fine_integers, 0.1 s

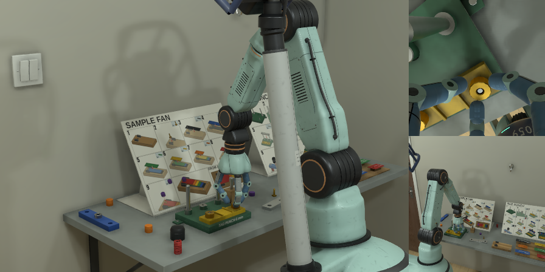R 304 -35 54, 0 0 -100, -90 -44 0, 28, tips 0 -21 145, 23 11 146, -18 10 145. Base. Camera -838 1209 685, 69 -68 -25, -70 -71 0
30406,-3497,5425,-26637,16652,-83,2824,0,-2095,14518,2252,1082,14627,-1757,1041,14492,0,0,0

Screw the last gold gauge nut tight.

30376,-3479,5615,-29914,9493,-87,3111,0,-2338,14567,2234,1173,14627,-2005,1190,14542,-5,-4,-1
